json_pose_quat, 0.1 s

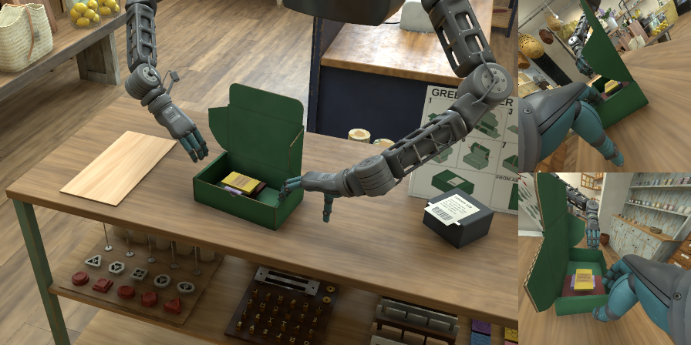R 487 -152 967, -28 23 -93, 42 90 10, 49, tips 15 15 124, 21 78 126, 4 80 126, -12 79 122. L 475 172 907, 4 -32 -95, -7 94 -33, 96, tips 15 12 123, 21 -104 124, 4 -107 125, -13 -107 122. Base. Camera 1488 665 1776, -70 -44 -57, -53 85 1
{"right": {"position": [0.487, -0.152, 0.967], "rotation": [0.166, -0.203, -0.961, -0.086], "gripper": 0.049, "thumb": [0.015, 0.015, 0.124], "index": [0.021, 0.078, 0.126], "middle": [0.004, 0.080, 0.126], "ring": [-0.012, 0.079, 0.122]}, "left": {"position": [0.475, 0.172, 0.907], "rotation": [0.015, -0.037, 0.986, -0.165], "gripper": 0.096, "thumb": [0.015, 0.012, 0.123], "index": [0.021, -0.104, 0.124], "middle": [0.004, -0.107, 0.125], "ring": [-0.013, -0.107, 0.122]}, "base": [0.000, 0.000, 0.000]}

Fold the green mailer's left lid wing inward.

{"right": {"position": [0.486, -0.180, 0.971], "rotation": [0.208, -0.265, -0.935, -0.112], "gripper": 0.040, "thumb": [0.015, 0.017, 0.124], "index": [0.021, 0.073, 0.126], "middle": [0.004, 0.074, 0.126], "ring": [-0.012, 0.074, 0.122]}, "left": {"position": [0.469, 0.175, 0.894], "rotation": [0.008, -0.037, 0.989, -0.142], "gripper": 0.087, "thumb": [0.015, 0.013, 0.123], "index": [0.022, -0.091, 0.127], "middle": [0.003, -0.100, 0.127], "ring": [-0.012, -0.107, 0.122]}}
